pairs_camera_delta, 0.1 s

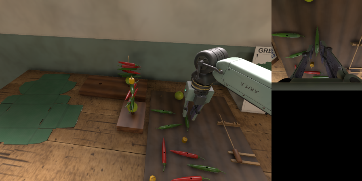R 225 96 561, 0 76 65, 99 10 -11, 21. Base. Camera 1358, 0 -76 -65

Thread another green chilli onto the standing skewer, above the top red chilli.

position x=+1 y=+2 z=+0 rotation rx=-0.1 ry=+0.0 rz=-0.1
